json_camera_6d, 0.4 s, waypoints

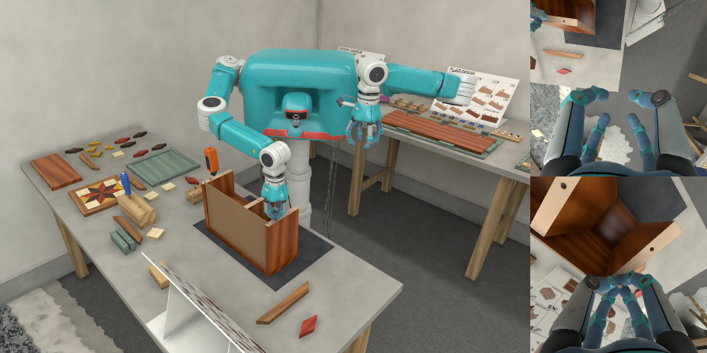R 31 122 1184, 1 85 53, 69 37 -62, 0, tips 0 -7 122, 10 0 122, 0 6 122, -5 0 122. L 293 -104 1136, 1 85 52, -9 -52 85, 39, tips 0 26 123, 27 0 123, 0 -26 123, -27 0 123. Base. Camera 967, -2 -85 -52
{"right": {"position": [0.031, 0.122, 1.184], "rotation": [0.724, -0.374, 0.580, 0.690, 0.375, -0.619], "gripper": 0.000, "thumb": [0.000, -0.007, 0.122], "index": [0.010, 0.000, 0.122], "middle": [0.000, 0.006, 0.122], "ring": [-0.005, 0.000, 0.122]}, "left": {"position": [0.293, -0.104, 1.136], "rotation": [-0.996, 0.058, -0.070, -0.090, -0.516, 0.852], "gripper": 0.039, "thumb": [0.000, 0.026, 0.123], "index": [0.027, 0.000, 0.123], "middle": [0.000, -0.026, 0.123], "ring": [-0.027, 0.000, 0.123]}, "base": [0.000, 0.000, 0.000]}

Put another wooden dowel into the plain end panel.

{"right": {"position": [0.034, 0.127, 1.189], "rotation": [0.722, -0.378, 0.580, 0.692, 0.376, -0.616], "gripper": 0.000, "thumb": [0.002, 0.015, 0.106], "index": [-0.025, 0.000, 0.090], "middle": [0.004, -0.025, 0.094], "ring": [0.018, 0.000, 0.105]}, "left": {"position": [0.293, -0.104, 1.137], "rotation": [-0.996, 0.058, -0.070, -0.090, -0.516, 0.852], "gripper": 0.039, "thumb": [0.000, 0.026, 0.123], "index": [0.027, 0.000, 0.123], "middle": [0.000, -0.026, 0.123], "ring": [-0.027, 0.000, 0.123]}, "base": [0.000, 0.000, 0.000]}
